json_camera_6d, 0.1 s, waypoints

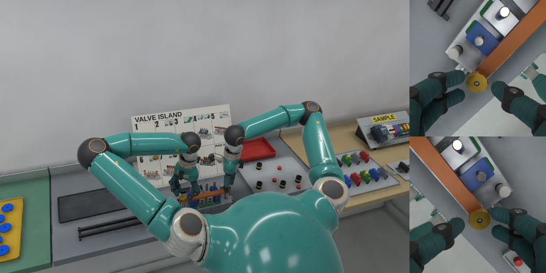R 87 183 1296, -6 79 61, 23 -58 78, 28, tips 0 -23 145, 12 22 146, -12 23 147. L -75 207 1240, -12 80 59, 84 39 -36, 28, tips 0 23 145, 12 -22 146, -12 -22 146. Base. Camera 982, 7 -82 -57
{"right": {"position": [0.087, 0.183, 1.296], "rotation": [-0.970, -0.188, 0.152, 0.234, -0.578, 0.782], "gripper": 0.028, "thumb": [0.000, -0.023, 0.145], "index": [0.012, 0.022, 0.146], "middle": [-0.012, 0.023, 0.147]}, "left": {"position": [-0.075, 0.207, 1.240], "rotation": [0.523, -0.455, 0.721, 0.844, 0.394, -0.364], "gripper": 0.028, "thumb": [0.000, 0.023, 0.145], "index": [0.012, -0.022, 0.146], "middle": [-0.012, -0.022, 0.146]}, "base": [0.000, 0.000, 0.000]}

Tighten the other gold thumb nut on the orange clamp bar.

{"right": {"position": [0.089, 0.183, 1.296], "rotation": [-0.863, 0.234, -0.448, -0.495, -0.569, 0.657], "gripper": 0.028, "thumb": [0.000, -0.023, 0.145], "index": [0.012, 0.022, 0.146], "middle": [-0.012, 0.023, 0.146]}, "left": {"position": [-0.076, 0.207, 1.242], "rotation": [-0.342, -0.553, 0.759, 0.931, -0.094, 0.351], "gripper": 0.028, "thumb": [0.000, 0.023, 0.145], "index": [0.012, -0.023, 0.146], "middle": [-0.012, -0.021, 0.146]}, "base": [0.001, 0.000, 0.000]}
